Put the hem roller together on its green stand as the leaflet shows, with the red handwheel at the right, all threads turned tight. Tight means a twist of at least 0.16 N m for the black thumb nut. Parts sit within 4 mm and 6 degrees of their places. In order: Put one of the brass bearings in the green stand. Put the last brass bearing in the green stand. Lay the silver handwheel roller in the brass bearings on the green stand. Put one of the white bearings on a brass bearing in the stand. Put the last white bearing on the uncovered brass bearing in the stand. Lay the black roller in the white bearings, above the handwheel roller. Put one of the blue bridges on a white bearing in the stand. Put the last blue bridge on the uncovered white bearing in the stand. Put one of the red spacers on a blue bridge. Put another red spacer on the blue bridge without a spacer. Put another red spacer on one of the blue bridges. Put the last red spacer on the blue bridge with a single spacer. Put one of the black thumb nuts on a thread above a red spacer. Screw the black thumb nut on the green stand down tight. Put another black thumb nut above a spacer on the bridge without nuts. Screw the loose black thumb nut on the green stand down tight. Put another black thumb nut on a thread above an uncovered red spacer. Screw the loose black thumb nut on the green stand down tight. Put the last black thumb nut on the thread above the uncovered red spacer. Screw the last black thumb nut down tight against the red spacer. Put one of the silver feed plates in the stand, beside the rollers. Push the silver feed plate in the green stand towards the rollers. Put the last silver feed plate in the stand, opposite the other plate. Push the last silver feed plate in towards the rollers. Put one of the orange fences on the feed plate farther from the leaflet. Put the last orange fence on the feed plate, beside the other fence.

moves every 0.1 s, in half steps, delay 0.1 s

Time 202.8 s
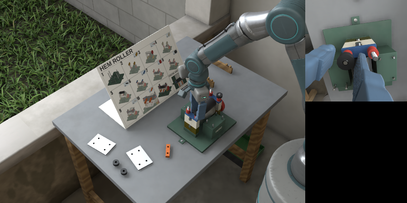C546 R538764487500600500457500590035e591633446

R494498485500376500500
R495498484500378500500
R498498483498378501500
R502498483498376500500
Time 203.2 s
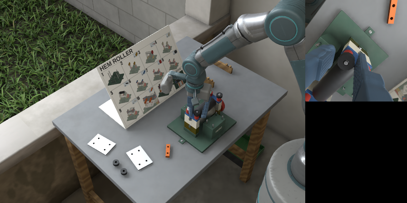C546 R536765484501600501403500523035e590633445

R508496484498376500500
R510496484500378500500
R513498486500378500500
R516498489498386499465
